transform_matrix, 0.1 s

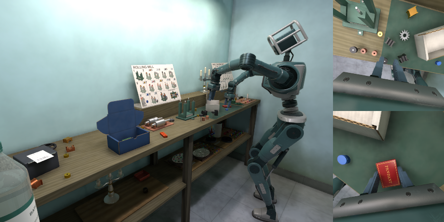R 441 -171 14, 13 11 -98, 64 -76 0, 49. L 505 221 151, 17 -6 -98, -31 -95 0, 26. Base. Camera 171 1649 449, 44 -86 -27, -89 -45 0
right matrix: 0.753 0.644 0.133 0.441 0.635 -0.765 0.112 -0.171 0.173 0.000 -0.985 0.014; gripper: 0.049
left matrix: 0.936 -0.310 0.167 0.505 -0.305 -0.951 -0.056 0.221 0.176 0.002 -0.984 0.151; gripper: 0.026
base: 0.000 0.000 0.000

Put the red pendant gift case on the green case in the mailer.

right matrix: 0.753 0.644 0.131 0.440 0.634 -0.765 0.113 -0.170 0.173 -0.002 -0.985 0.027; gripper: 0.046
left matrix: 0.936 -0.310 0.166 0.506 -0.305 -0.951 -0.056 0.221 0.176 0.002 -0.984 0.151
